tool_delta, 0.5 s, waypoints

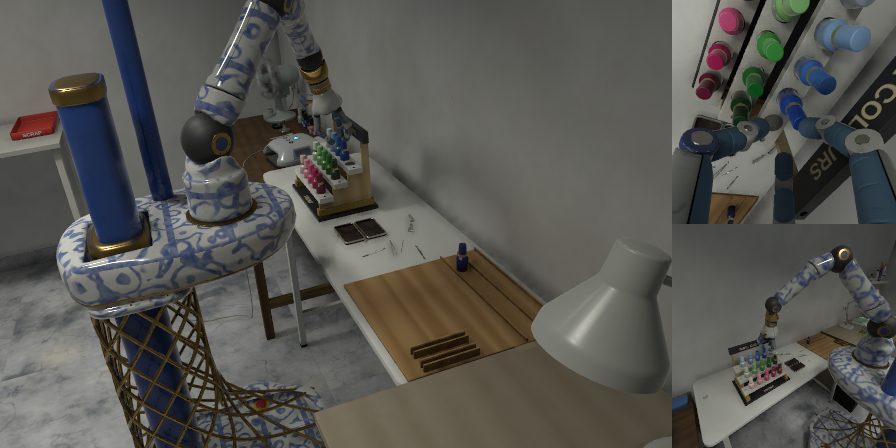R -41 563 1636, 24 97 8, 92 -25 31, 32, tips 0 -24 146, 21 12 147, -21 12 146. Base. Camera 778, -4 46 89, 100 9 0

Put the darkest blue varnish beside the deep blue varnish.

R315522517497499499502t500499500i501501500m500500500 B500500500
